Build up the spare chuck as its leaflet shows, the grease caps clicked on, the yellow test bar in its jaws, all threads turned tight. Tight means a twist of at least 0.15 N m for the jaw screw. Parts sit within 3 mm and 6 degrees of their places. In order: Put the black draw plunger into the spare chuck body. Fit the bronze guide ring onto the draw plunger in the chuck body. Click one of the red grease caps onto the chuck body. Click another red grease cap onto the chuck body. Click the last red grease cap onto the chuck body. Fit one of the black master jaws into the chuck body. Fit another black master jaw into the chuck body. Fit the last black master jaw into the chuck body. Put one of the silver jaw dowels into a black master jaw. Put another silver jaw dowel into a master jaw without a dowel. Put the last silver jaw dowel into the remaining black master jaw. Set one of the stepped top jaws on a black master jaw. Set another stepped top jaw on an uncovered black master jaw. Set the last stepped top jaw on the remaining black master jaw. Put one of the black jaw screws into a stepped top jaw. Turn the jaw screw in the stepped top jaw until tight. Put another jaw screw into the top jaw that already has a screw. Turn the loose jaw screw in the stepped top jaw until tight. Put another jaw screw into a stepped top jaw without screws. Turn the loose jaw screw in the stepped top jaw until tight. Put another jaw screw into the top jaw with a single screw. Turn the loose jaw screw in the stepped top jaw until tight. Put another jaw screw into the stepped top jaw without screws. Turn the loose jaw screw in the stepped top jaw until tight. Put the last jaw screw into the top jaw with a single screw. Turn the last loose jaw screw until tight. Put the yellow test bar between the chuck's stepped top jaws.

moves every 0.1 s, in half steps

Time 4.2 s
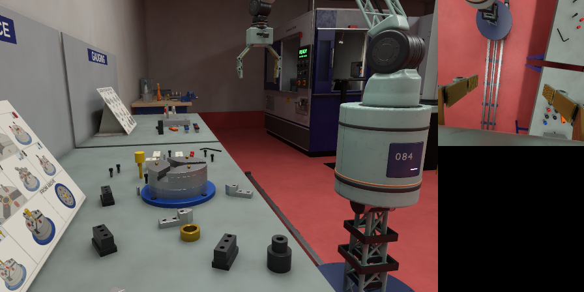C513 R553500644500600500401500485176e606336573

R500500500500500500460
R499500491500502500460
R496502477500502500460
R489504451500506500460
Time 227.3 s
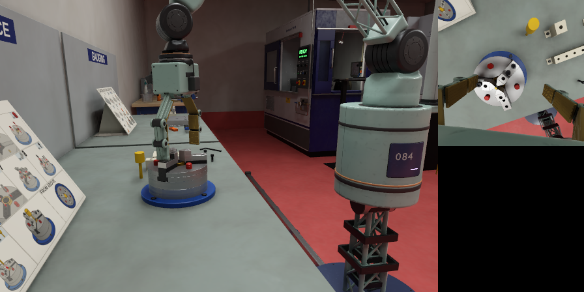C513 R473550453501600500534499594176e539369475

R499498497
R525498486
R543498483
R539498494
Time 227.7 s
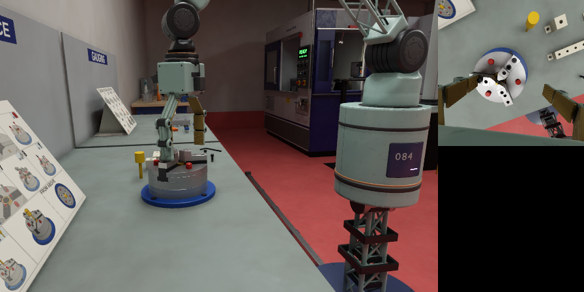C513 R479549451500600500536500593176e541368474

R519500507
R493502517
R481500520
R470500522
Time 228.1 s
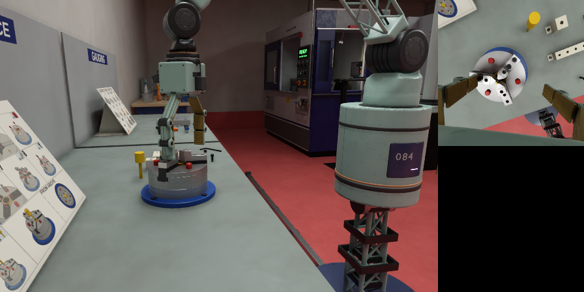C513 R477549452500600500534500594176e541367474

R468500522
R481500510
R496500499
R524500488
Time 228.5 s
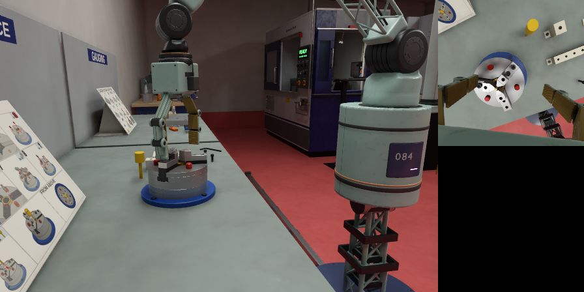C513 R474550453500600500536500593176e539369475

R543500483
R539500494
R520500508
R495502517
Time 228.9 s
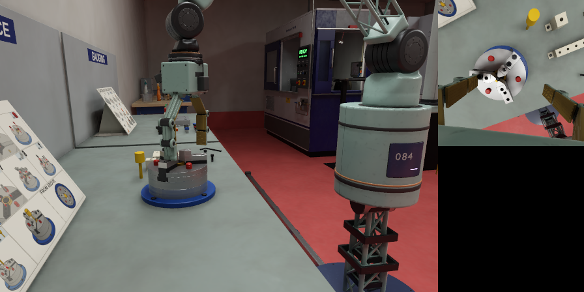C513 R479549451499600500536500593176e542367473

R481500520
R469500524
R467500523
R479500520
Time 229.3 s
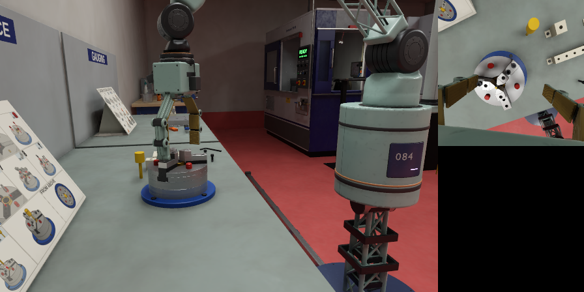C513 R473550453500600500534500594176e539369475

hold
hold
hold
R504500501
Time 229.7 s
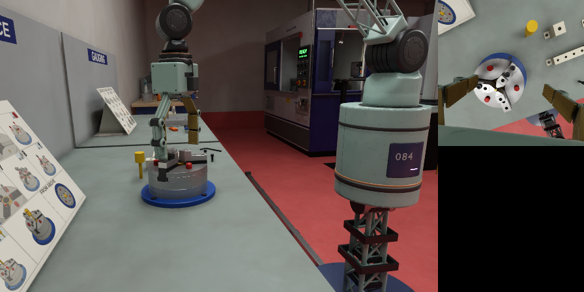C513 R473550453500600500536500593176e539369475

R507500492
R526500484
R543500483
R537498493
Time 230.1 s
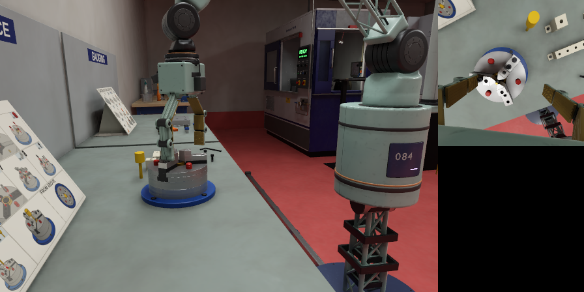C513 R479550451499600500536500593176e541368474

R517500507
R493502517
R479502520
R468502522
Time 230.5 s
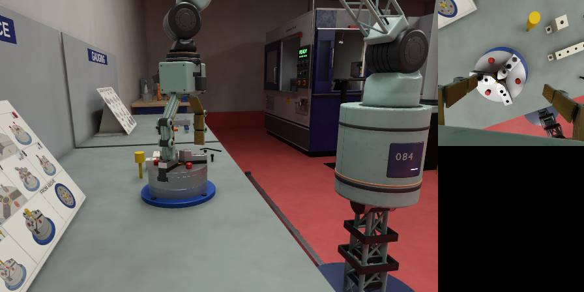C513 R477550452499600500534500594176e541367474

R466502521
R479502509
R497500497
R523500485
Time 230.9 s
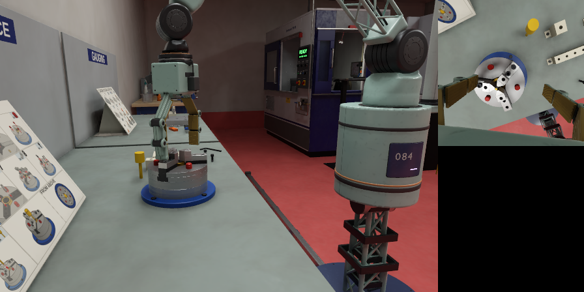C513 R474550452500600500536500593176e539369475

R543500485
R536500495
R516500508
R493502517
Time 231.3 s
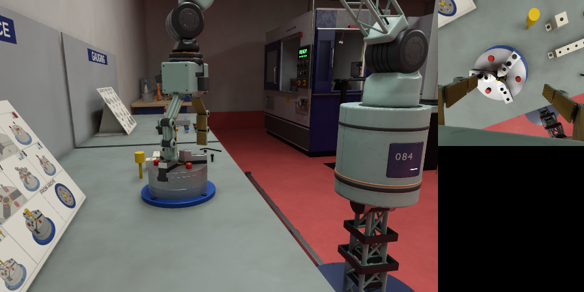C513 R479550451499600500536500593176e542367473

R477500519
R468500522
R466502521
R479502509
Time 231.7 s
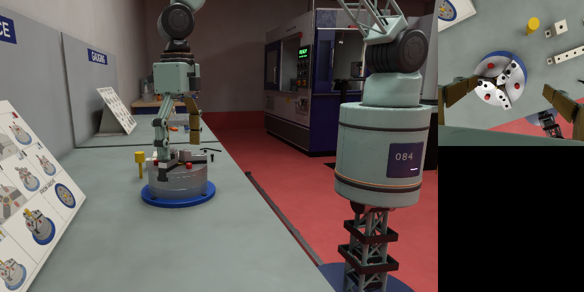C513 R474550453500600500534500594176e539369475

R495500496
R522500487
R543500485
R536500495
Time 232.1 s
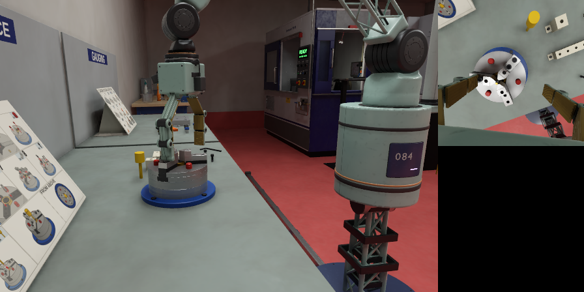C513 R479550451500600500536500593176e541368474

R517500507
R493500517
R479500520
R468502522
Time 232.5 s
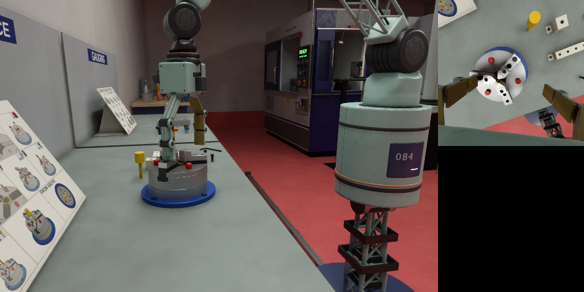C513 R477550452500600500534500594176e541368474

R465502523
R479500509
R495500496
R522500487
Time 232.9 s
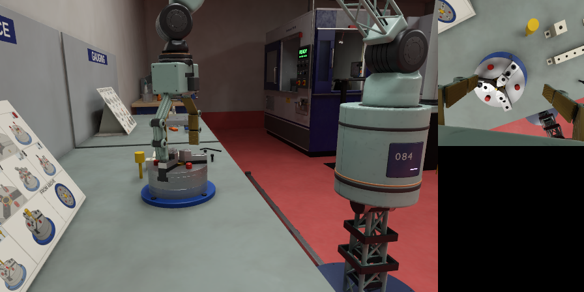C513 R474550452500600500536500593176e539370475

R543500485
R537498493
R517500507
R493500517
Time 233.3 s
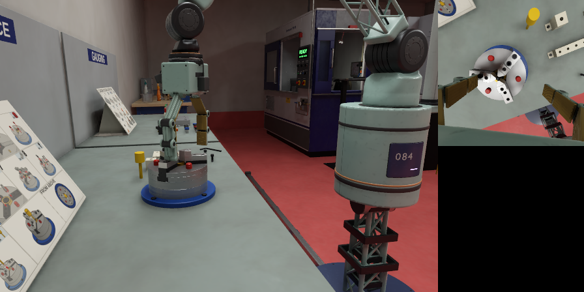C513 R479550451499600500536500593176e542367473

R477500521
R465500523
R465504523
R477504519
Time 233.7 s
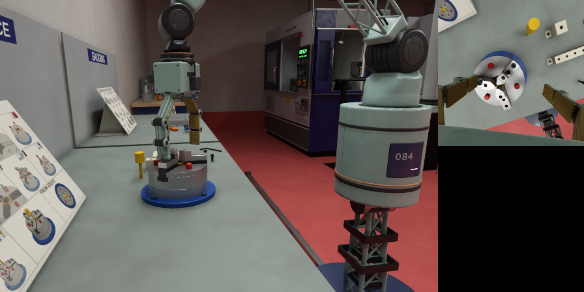C513 R474550453500600499534501594176e539369475

R490502513
hold
hold
R502502501
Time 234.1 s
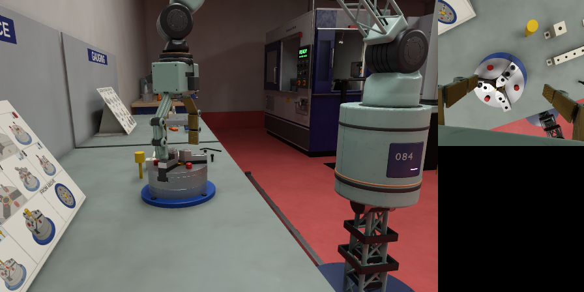C513 R473549453500600499535501594176e539369476

R505504493
R523504485
R543502483
R537500493
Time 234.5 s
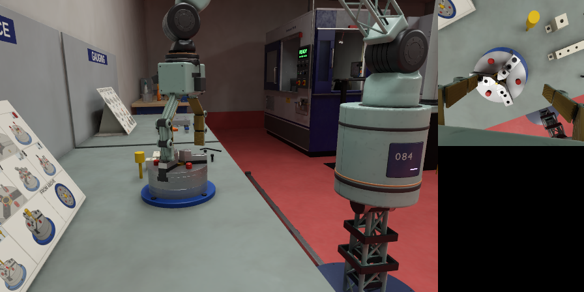C513 R479550451500600500536500593176e541368474

R517500507
R492502516
R479502520
R468502522
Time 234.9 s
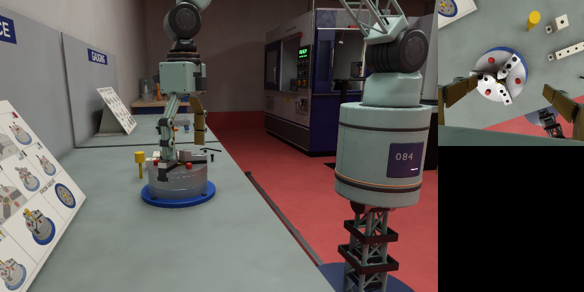C513 R477550452499600499534501594176e541367474

R466502521
R476502512
R494502498
R522502487
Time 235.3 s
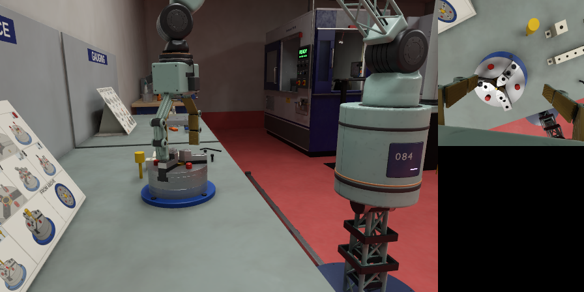C513 R474550452500600499535500594176e539369475

R541502484
R535498494
R516500508
R492500516
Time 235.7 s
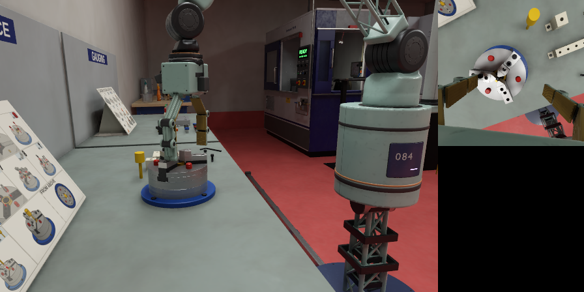C513 R479550451499600500535500593176e542367473

R477502519
R468502522
R465502523
R477502519
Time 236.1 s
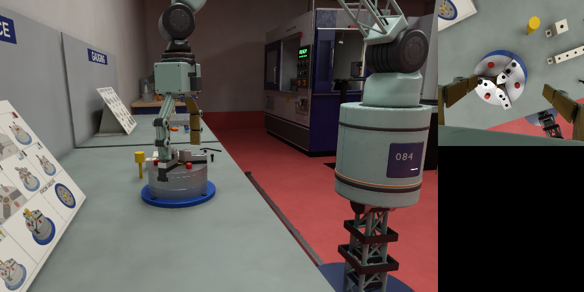C513 R474550453500600500534500594176e539369475

hold
hold
hold
R499502504
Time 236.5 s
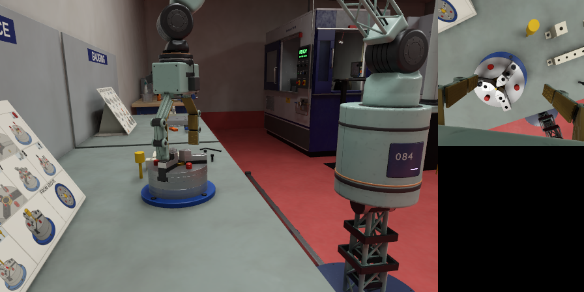C513 R473550453500600500534500594176e539369475

R502502494
R522502487
R541502484
R537500493
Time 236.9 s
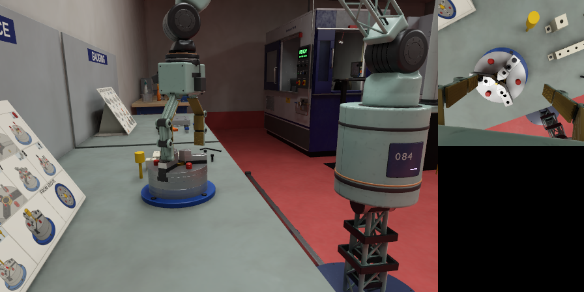C513 R479550451499600499536501593176e541368474

R519500507
R492502516
R477500519
R468502522
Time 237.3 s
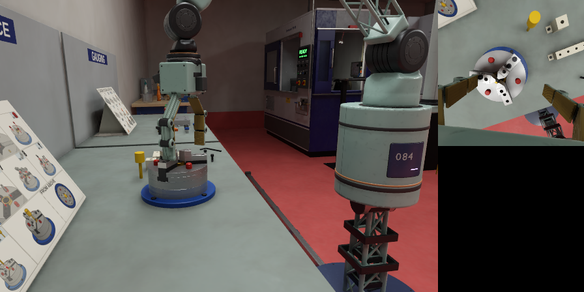C513 R477550452499600500534501594176e541367474

R465502523
R475502520
hold
hold
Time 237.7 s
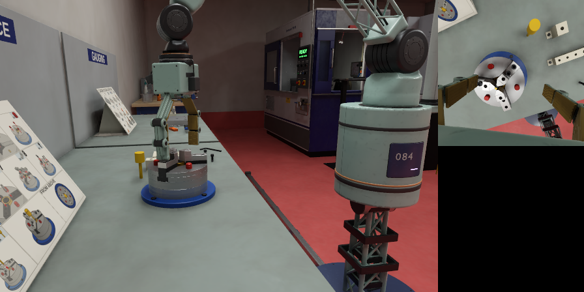C513 R474550453500600499533501594176e539369475

hold
R494500504
R492500499502502501500
R484500498500478500500
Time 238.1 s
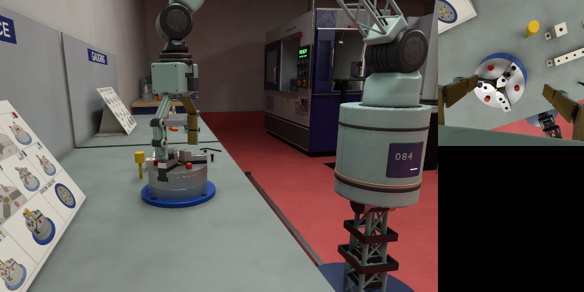C513 R473550453500600500532500595176e539370475

R475500499500450500500
R466500499500432500500
R461500500500428500500
R468500509500454500500
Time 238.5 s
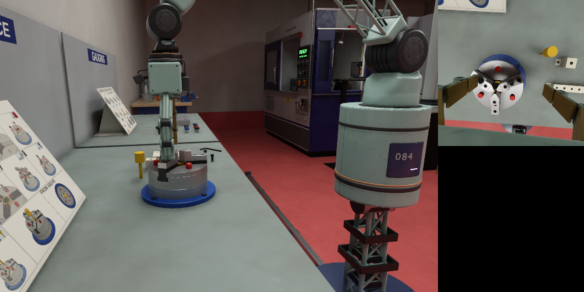C513 R466550453500600500485500599176e536372475

R476502518500484500500
R480500522
R481500525501508503500
R502500527501532503500
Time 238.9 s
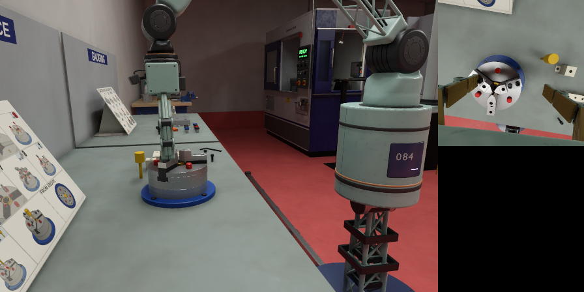C513 R465550453501600500482501598176e534374476

R526500528501558503500
R542500525501572503500
R546500520503574499500
R549500517502576494500
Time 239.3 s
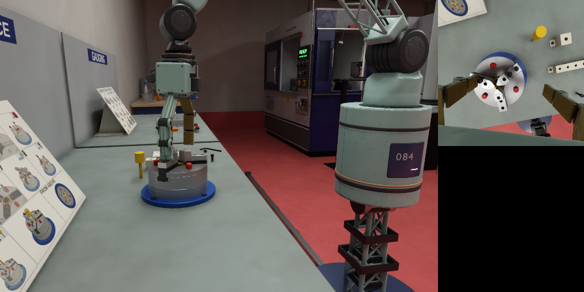C513 R474550453497600500525501597176e539369475

R551500514501576492500
R551500507499576493500
R553500502497576492500
R553500497497576492500
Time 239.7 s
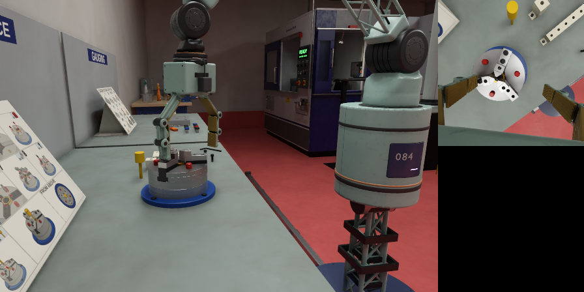C513 R482550449497600501567501574176e544366472

R548500493496572494500
R533502492498550495500
R517502496
R503502497
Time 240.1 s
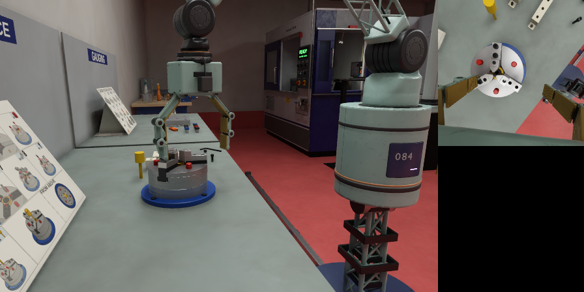C513 R485550445499600501583500556176e545365468

R496500494497510497500
R496488494
R498470495
R501454498
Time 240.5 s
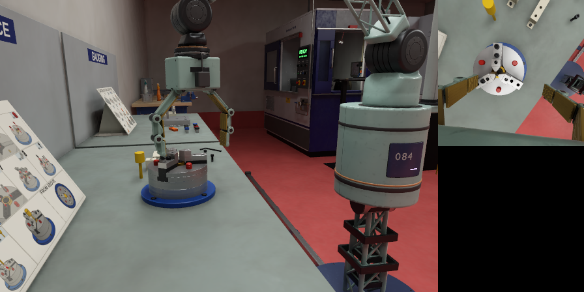C513 R485546444500600500585500553176e546365469

R500450500
R500466500
hold
hold
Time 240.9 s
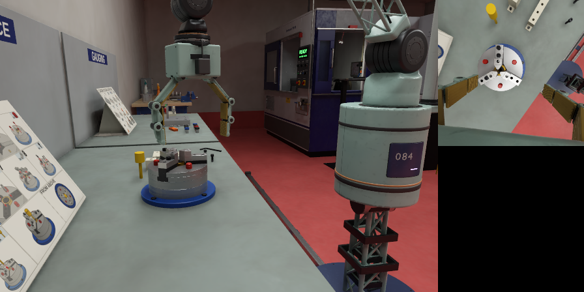C513 R485540443500600500585500553176e550360471

hold
R495492496500478500460
R488486491500454500460
R485486488500438500460
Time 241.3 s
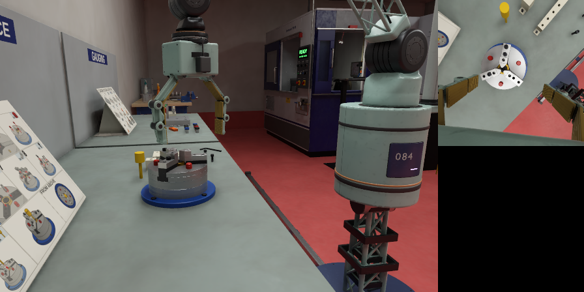C513 R484538442500600500572500570170e550360470

R484492487500432500500
R483496484500428500460
R484496485500428500460
R484496485500428500460
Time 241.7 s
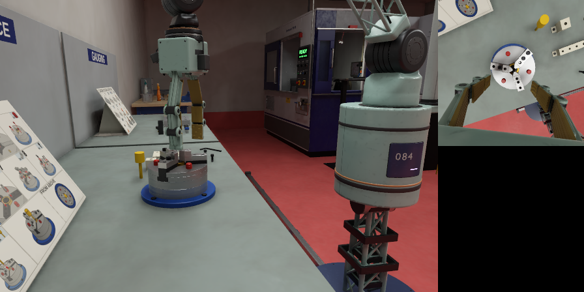C513 R480537439500600501526499596113e550361469

R484498487498428499460
R482500486498428499460
R482498486499428502460
R484498485499426502460
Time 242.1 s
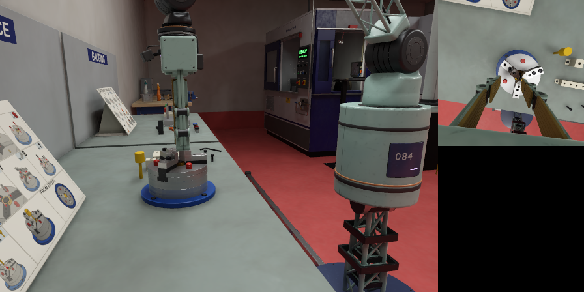C513 R477536436500600500473500596055e548363468

R484500485499426502460
R482502486500428500472
R484504487500428500500
R484504487500426500500
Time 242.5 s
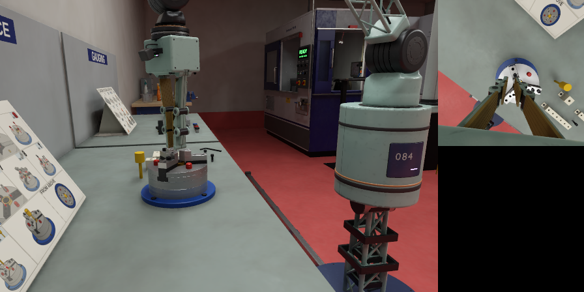C513 R473537433500600500428500569020e546365466

R482504486499426502500
R484504485497428501500
R484508485497428501500
R484512487500434500500
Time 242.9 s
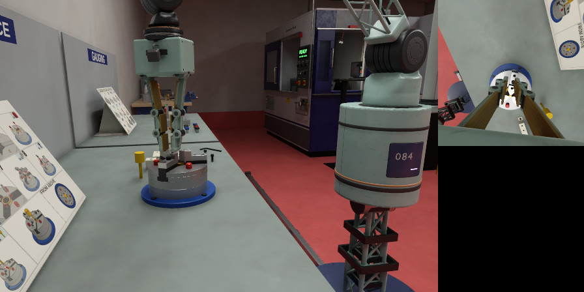C513 R470538430500600500403500523020e544368464

R487518489500446500500
R492524493499468502500
R498528499
R501520503
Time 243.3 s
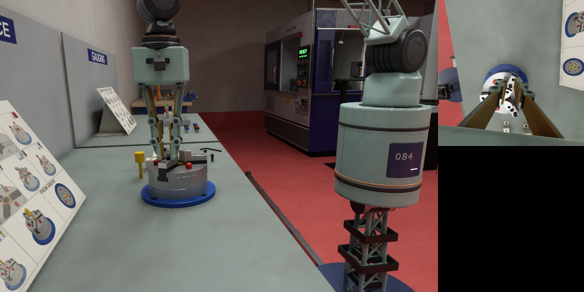C513 R469543429500600500400500503020e541372463

R500508504500502500480
hold
hold
hold
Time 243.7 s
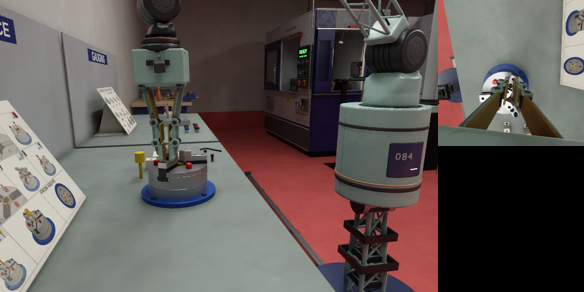C513 R469543430500600500400500504011e541372463

hold
hold
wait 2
R497500501500534500500
R493500502500566500500
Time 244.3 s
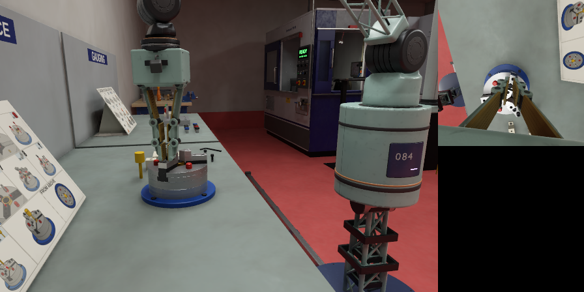C513 R468543430500600500402500520011e541372463

R495500502500554500500
R497500501499522502500
hold
hold
